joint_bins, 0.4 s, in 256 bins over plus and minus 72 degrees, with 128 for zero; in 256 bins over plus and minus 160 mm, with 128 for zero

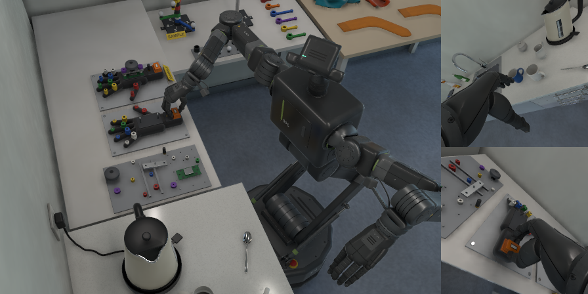R joints 117 103 -112 140 53 -70 57, 345 -389 917, 5 -3 -100, 97 -25 5, 18, tips 14 29 123, 24 61 125, 7 62 124, -10 43 56, -22 42 51. L joints 32 106 12 94 106 -90 7, 348 505 1200, 0 0 -100, -100 0 0, 96, tips 15 12 123, 21 -106 124, 4 -106 125, -13 -107 122, -28 -104 102. Torso joints 240. Base. Camera 914 706 2250, -37 -50 -78, -83 55 4

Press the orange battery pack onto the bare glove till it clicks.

129 128 131 128 131 126 127 7 128 128 128 128 128 128 128 128 128 128 128 128 128 128 128 128 128 128 128 128 128 128 255 128 128 128 128 128 128 128 128 128 128 128 128 128 128 128 128 128 128 128
